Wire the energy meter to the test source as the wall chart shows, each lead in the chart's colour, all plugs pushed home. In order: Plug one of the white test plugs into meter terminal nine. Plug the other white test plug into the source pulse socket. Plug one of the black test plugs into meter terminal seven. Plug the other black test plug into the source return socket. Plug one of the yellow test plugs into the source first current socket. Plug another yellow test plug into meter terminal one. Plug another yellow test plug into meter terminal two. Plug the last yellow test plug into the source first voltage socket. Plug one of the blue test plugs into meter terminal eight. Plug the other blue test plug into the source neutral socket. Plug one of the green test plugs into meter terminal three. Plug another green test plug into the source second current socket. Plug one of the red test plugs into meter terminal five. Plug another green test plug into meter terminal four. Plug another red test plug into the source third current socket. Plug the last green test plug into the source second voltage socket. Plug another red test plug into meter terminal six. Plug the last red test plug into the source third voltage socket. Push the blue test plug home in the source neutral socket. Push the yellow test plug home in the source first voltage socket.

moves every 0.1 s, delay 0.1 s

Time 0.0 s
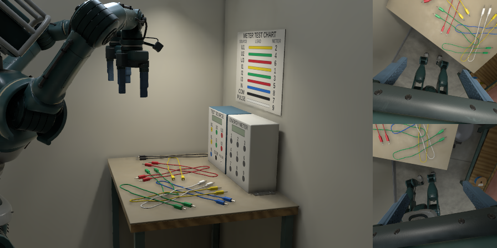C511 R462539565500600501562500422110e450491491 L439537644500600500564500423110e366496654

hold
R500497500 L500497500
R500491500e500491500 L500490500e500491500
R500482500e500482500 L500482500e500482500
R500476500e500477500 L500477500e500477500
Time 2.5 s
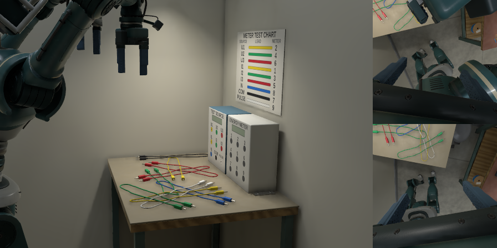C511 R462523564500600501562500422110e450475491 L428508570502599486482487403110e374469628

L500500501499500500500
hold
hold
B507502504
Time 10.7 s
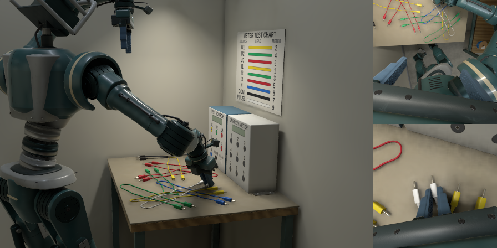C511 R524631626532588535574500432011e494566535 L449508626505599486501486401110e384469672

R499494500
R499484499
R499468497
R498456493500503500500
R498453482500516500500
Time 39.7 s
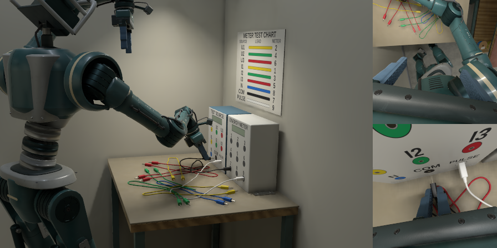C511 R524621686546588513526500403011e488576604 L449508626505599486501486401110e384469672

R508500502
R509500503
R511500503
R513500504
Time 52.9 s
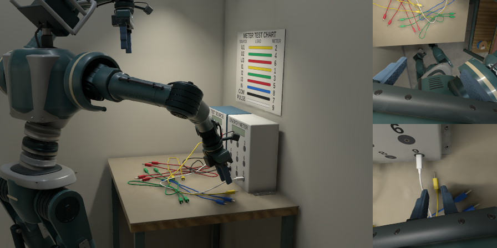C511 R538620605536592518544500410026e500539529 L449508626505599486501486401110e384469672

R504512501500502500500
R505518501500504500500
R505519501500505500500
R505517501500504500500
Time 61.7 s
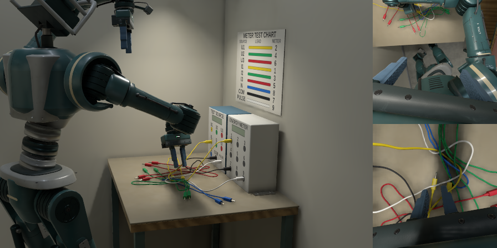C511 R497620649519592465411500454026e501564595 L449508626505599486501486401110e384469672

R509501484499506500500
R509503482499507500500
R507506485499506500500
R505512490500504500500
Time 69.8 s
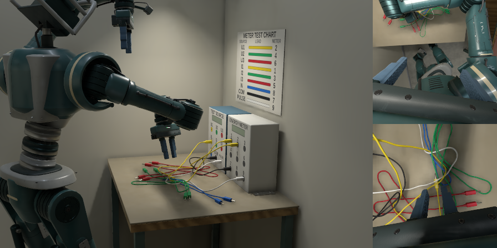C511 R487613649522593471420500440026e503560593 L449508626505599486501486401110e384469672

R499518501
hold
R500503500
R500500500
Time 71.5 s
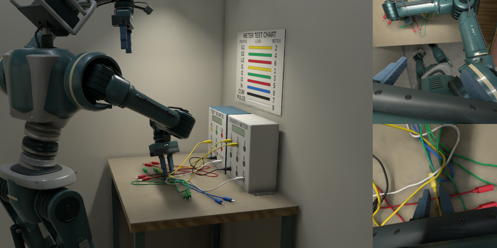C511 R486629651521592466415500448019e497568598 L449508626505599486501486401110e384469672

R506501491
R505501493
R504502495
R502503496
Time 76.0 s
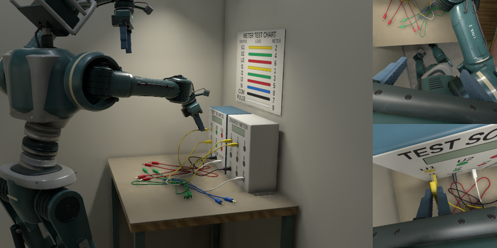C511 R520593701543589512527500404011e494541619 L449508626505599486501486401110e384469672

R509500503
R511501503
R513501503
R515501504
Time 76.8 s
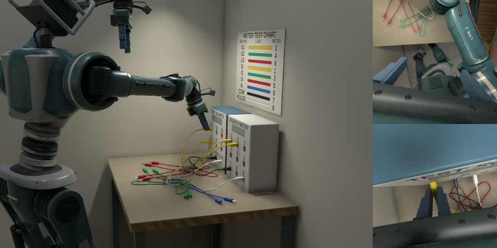C511 R525593703540591511528499404011e491541623 L448508626505599486501486401110e384469672

R506501501
R500501499
R499501499
hold
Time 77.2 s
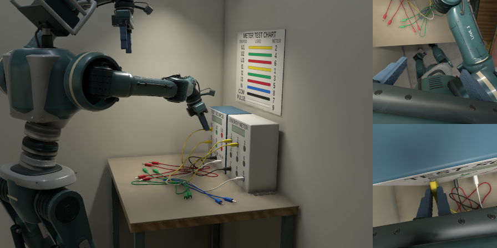C511 R525593703542590512528500404011e492541621 L449508626505599486501486401110e384469672

R499500499
hold
hold
R499500499500500500515
hold
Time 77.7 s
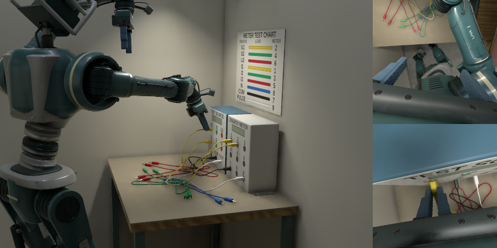C511 R525593703542590513528500404011e493541621 L449508626505599486501486401110e384469672

hold
hold
R499500500
R496495497
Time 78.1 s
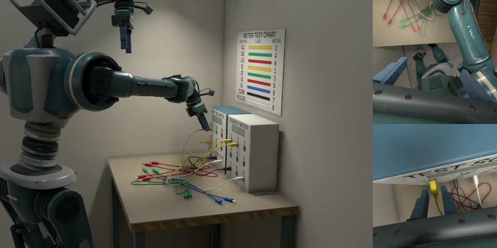C511 R525593702542590513528500404026e493541621 L449508626505599486501486401110e384469672

R492489492
R487483478500501502500e519491478
R485480463499503504500
R489483445498510508500
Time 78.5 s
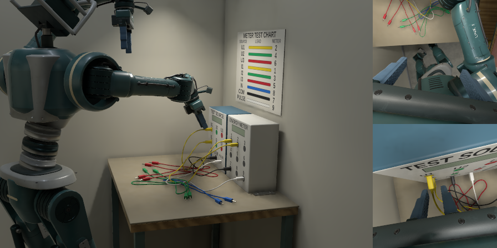C511 R522590700542590513528500404026e497539616 L449508626505599486501486401110e384470672

R493488434497517511500
R498495428498522513500e522502449
R501500429499525512500e518502445
R503505429499528509500e513504445
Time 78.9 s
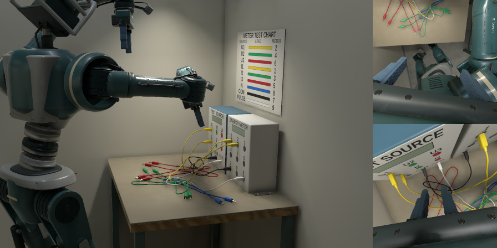C511 R518583672530595503506501400026e508539595 L449508626505599486501486401110e384470672

R504508430499529506500e509503442
R506511429499530501500e504504444
R507513429498531497500e500502445
R507517430495530493500
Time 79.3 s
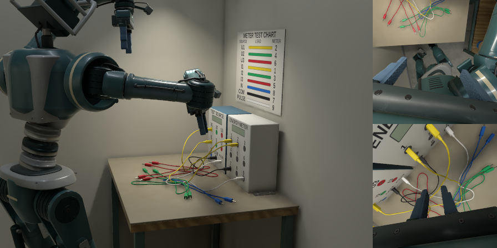C511 R520586642522597493465501406026e512540571 L449508626505599486501486401110e384470672

R508521430491530489500
R509525432487529486500
R509530435483527485500
R509536440481522485500
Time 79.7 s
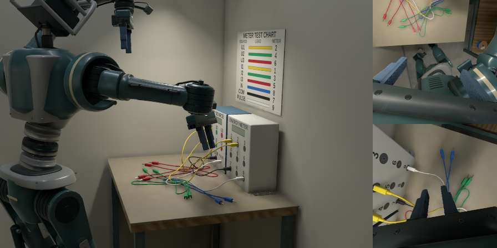C511 R524595613529591471429500430026e510541553 L449508626505599486501486401110e384470672

R508539449481517487500
R506539463486510491500
R503535477491504495500
R501526489
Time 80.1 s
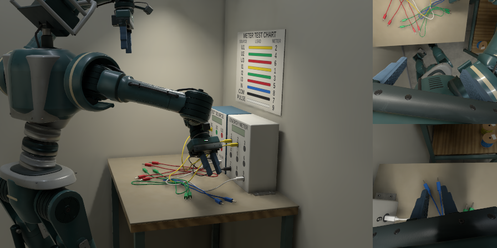C511 R527611591533574442413500451026e508547551 L449508626505599486501486401110e384470672

R501517496498500499500
R500508500
R500503501500499500500
hold
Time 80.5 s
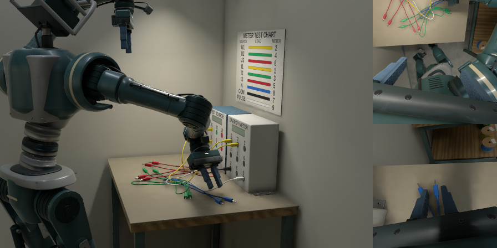C511 R527619588534571438413500452026e508550552 L449508626505599486501486401110e384470672

R500499500
R500500500e501496501
R501505498500501500500
R502512496500502500500
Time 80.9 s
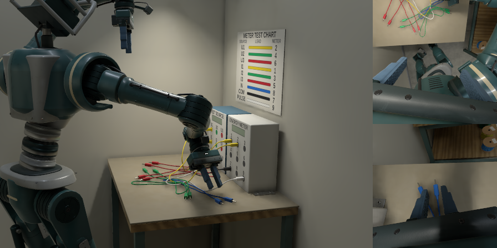C511 R527619588535571439413500451026e508550552 L449508626505599486501486401110e384470672

R503518495500502500500
R504520494500502500500
R503517495500502500500
R502513496
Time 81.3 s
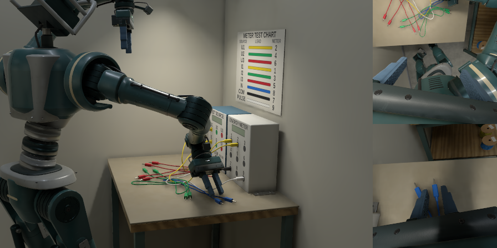C511 R529626586533571438412500453026e507552553 L449508626505599486501486401110e384469672

R501508498501501500500
R501505499
hold
hold
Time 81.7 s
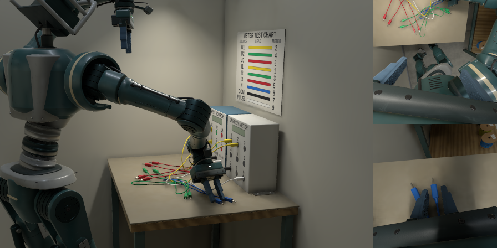C511 R529630585532571437411500455026e507553554 L449508626505599486501486401110e384469672

R500501499500500500474
hold
hold
hold
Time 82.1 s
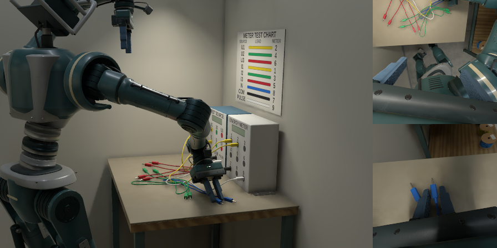C511 R529630584532571437411500455015e507553554 L449508626505599486501486401110e384469672

hold
hold
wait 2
R501494500
R501485501
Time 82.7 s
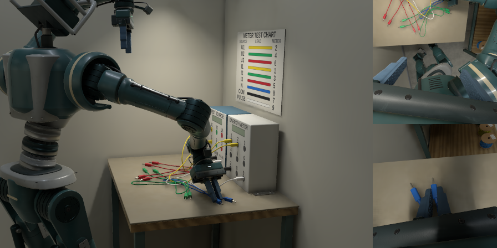C511 R529630584532571437411500455011e507553554 L449508626505599486501486401110e384469672

R500471503503500502500
R497458507508500504500
R493450515518498509500
R490450524525494514500
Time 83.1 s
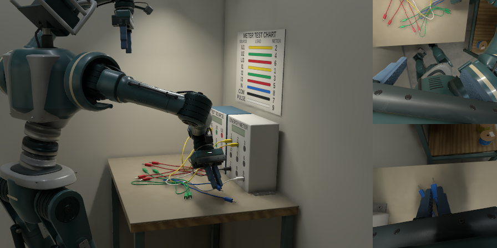C511 R528616587529578444411501455011e507548548 L449508626505599486501486401110e384469672

R487461535520480514500
R484477542511465509500
R487494540504456504500e503497506
R491506534501454501500
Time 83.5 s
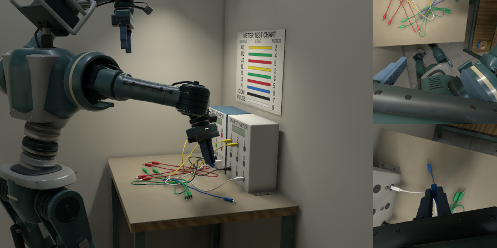C511 R523602599526592472427500431011e506540540 L449508626505599486501486401110e384469672

R496513528500454498500
R500518524499455493500
R505521521499458484500
R510523520501463477500
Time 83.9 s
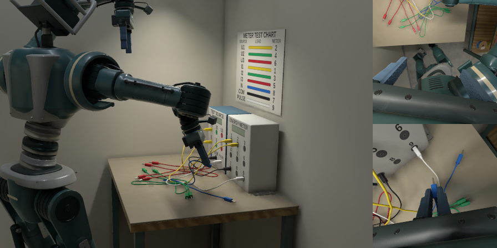C511 R522608613544590498495500400011e506541542 L449508626505599486501486401110e384469672

R521527522503475477500
R531528524504488482500
R534522524503496490500e505513521
R531513522
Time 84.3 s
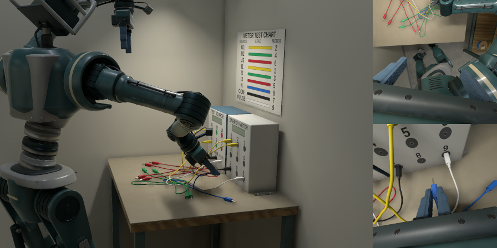C511 R532619623566573518526500404011e506547544 L449508626505599486501486401110e384469672

R522504517
R512501511
R505500505
R502500501
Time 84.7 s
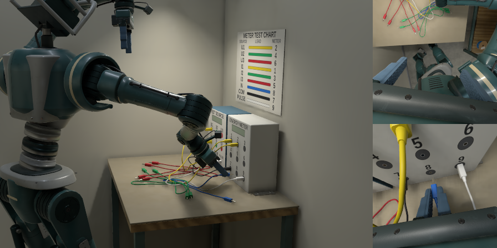C511 R540621630567572518526500404011e507550551 L449508626505599486501486401110e384470672

hold
hold
R502500501500500499500
R505499502
R507499502
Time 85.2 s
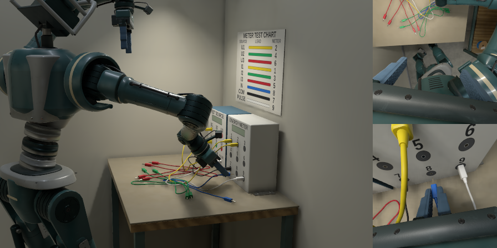C511 R540621630567572519526500404011e508550552 L449508626505599486501486401110e384470672

R508499503
R509500503
R511500503
R513500503
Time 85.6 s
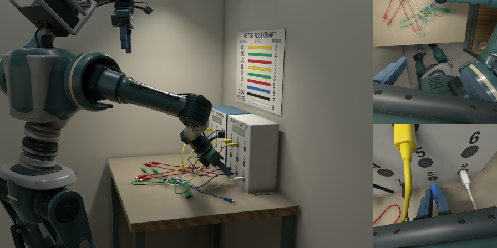C511 R543621631568571518526500404011e508550552 L449508626505599486501486401110e384470672

R516500504501500500500
R515500503
R516500503
hold
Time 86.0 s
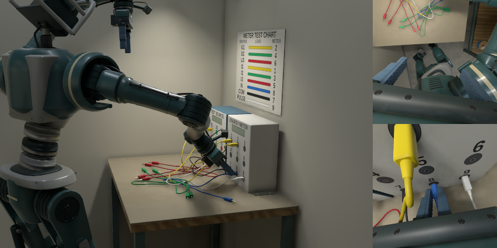C511 R546621632567572519527500404011e508550553 L448508626505599486501486401110e384470672

R511500502
R505500501
R499500499
R498500499
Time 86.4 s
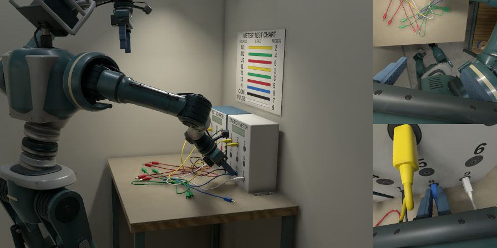C511 R547621632567572519527500404011e508550553 L449508626505599486501486401110e384470672

R498500499500500500500
hold
hold
R498500499500500500515
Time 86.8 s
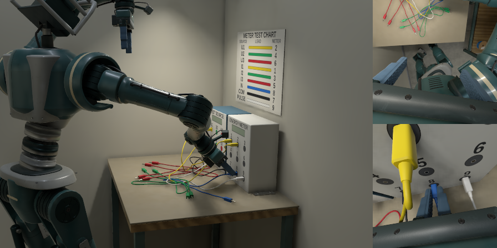C511 R547621632568571519527501404011e508550553 L449508626505599486501486401110e384470672

hold
hold
hold
R499500500
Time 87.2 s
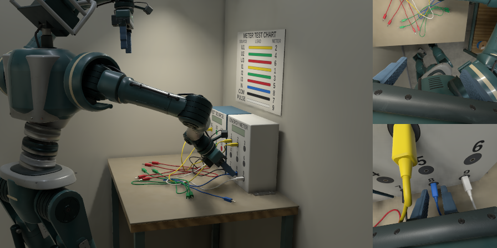C511 R546621632568571519527501404026e508550553 L449508626505599486501486401110e384470672

R495495498
R491487495
R484475488500502500500
R479466478499506501500e498483481
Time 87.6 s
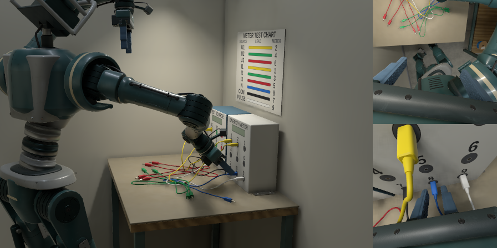C511 R544618631568571519527501404026e508549551 L449508626505599486501486401110e384470672

R479462464500520502500e498483483
R482464452500535503500e499488491
R489475448500545504500e501494500
R495490449500549504500
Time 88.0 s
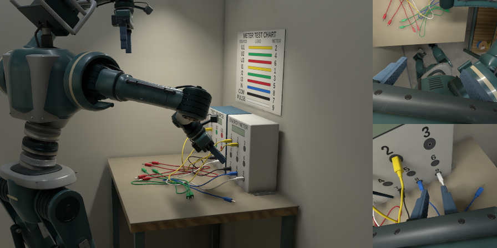C511 R536603616569573500499501400026e507543544 L449508626505599486501486401110e384469672

R500512451500547504500
R502529456500541503500
R502538469500526502500
R501538485500511500500
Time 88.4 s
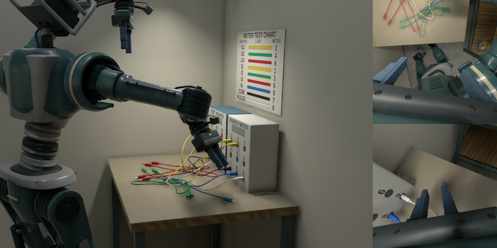C511 R535606596551576460437500422026e507544545 L449508626505599486501486401110e384470672

R500529494
R499518498
R500508500
hold
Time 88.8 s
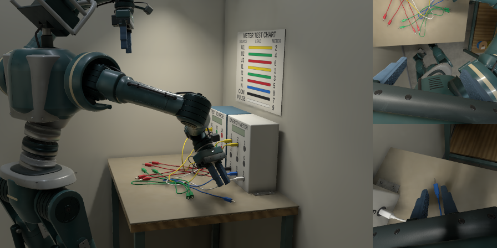C511 R535619591546576455430500429026e506548546 L449508626505599486501486401110e384470672

hold
hold
R501506498
R503512496
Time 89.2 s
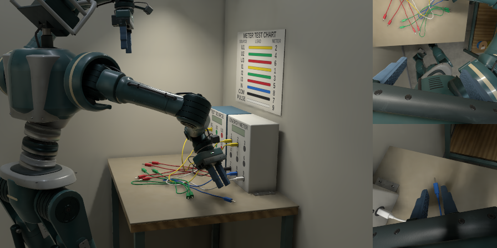C511 R535620592547576455430500428026e506549547 L449508626505599486501486401110e384470672

R504518495500501500500
R505519496
R504517496e501502506
R503513496499500499500e501501504
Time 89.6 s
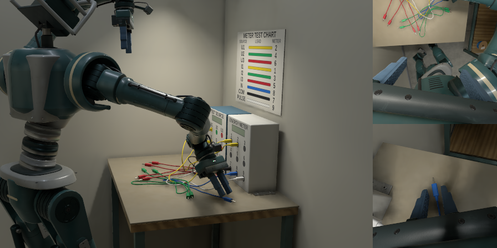C511 R537627590546576454430500429026e506551547 L449508626505599486501486401110e384470672

R502508498
R501505499500500500500
hold
hold
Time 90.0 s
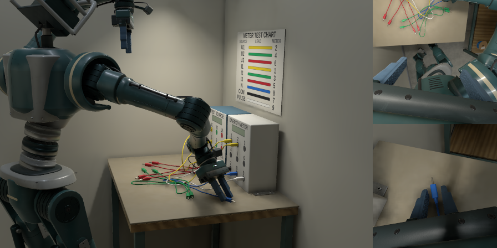C511 R538630589547575454429500429026e506552549 L449508626505599486501486401110e384470672

hold
R501501500500500500474
hold
hold
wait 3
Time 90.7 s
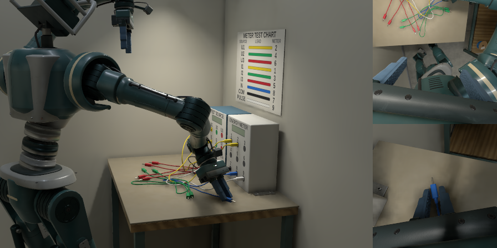C511 R538630589546575454429500429014e506552549 L449508626505599486501486401110e384470672

hold
hold
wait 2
R500494501
R499484503501500500500
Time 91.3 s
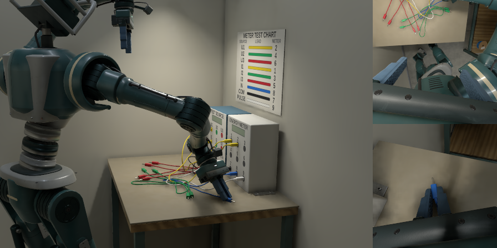C511 R538630589546575454429500429011e506552549 L449508626505599486501486401110e384470672

R496469510503500503500
R492459520506500506500
R486456536510500511500
R480460551514499515500
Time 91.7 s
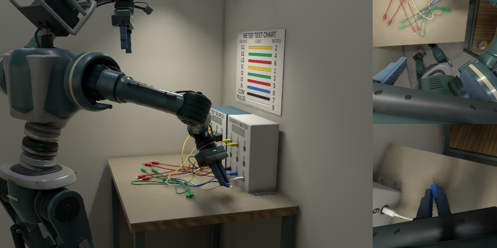C511 R535616595542581459429501429011e507547546 L449508626505599486501486401110e384470672

R475468561515497516500
R474476565512494514500e508499533
R474484566508491509500
R474490568504488504500
